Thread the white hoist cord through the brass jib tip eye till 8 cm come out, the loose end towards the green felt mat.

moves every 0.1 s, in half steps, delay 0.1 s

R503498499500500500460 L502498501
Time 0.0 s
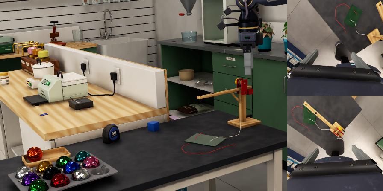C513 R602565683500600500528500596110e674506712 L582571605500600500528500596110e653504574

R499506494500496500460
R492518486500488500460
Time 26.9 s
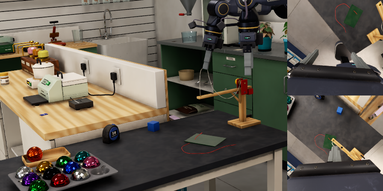C513 R554579668474597496528511595000e643524697 L582571605500600500528500596110e654504573

R503524502
R504532500
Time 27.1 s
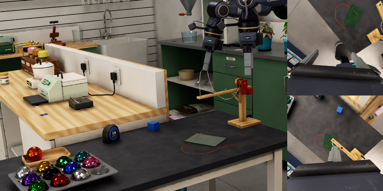C513 R554580668475597496528511595000e643524697 L582571605500600500528500596110e654504573

R502534501
R502532501499500502500
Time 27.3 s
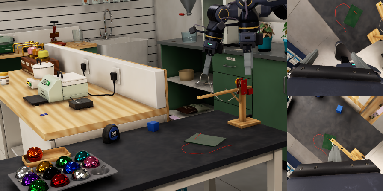C513 R554585668474597496528511595000e643525698 L582571605500600500528500596110e654504573

R503524502
R503512502
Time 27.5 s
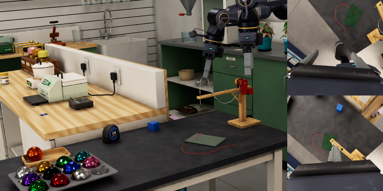C513 R554587668474597496528512595000e643525698 L582571605500600500528500596110e654504573

hold
hold
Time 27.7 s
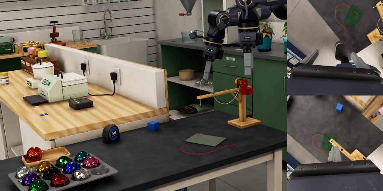C513 R554588668474596496528512595000e643525698 L582571605500600500528500596110e654504573

hold
hold
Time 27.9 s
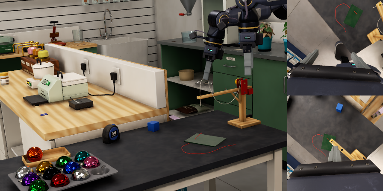C513 R554588668474596496528512595000e643525698 L582571605500600500528500596110e654504573

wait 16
R502504501
R502512501
R502522501501500498500
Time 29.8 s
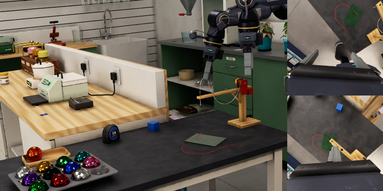C513 R554589668474596496528512595000e642525698 L582571605500600500528500596110e654504573

R500528500500500496500
R497532498501500494500
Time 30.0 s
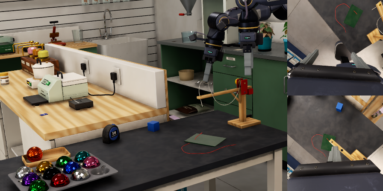C513 R554592668475597496528511595000e641526698 L582571605500600500528500596110e654504573

R495534497501502491500
R494532494501502491500
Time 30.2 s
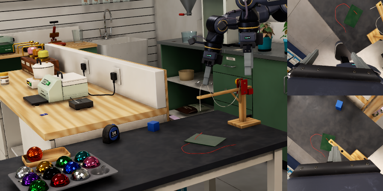C513 R553595668478597497528510595000e639529697 L582571605500600500528500596110e654504573

R494528494501500491500
R493522496501500491500
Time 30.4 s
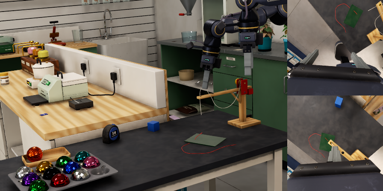C513 R553598667480598497529509595000e638531696 L582571605500600500528500596110e654504573

R495516497502500492500
R498510499
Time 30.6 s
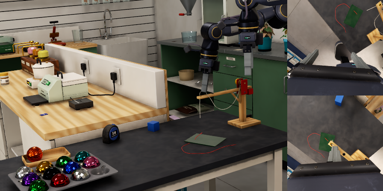C513 R552601667484599497530508595000e635534694 L582571605500600500528500596110e654504573

R501504498501500498500
R500500500
